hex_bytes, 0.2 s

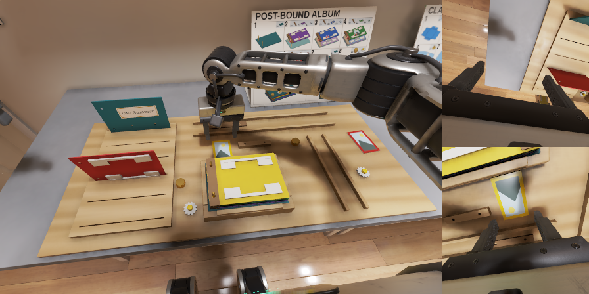R 0 411 371, 0 100 0, -99 0 -12, 68. L -480 251 262, 0 100 0, 99 0 11, 110. Base. Head -7 52. Camera 466, 0 79 62, 100 0 0

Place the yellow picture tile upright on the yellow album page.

89D7F97BF8008008004AA800800800800800800000800800800800800
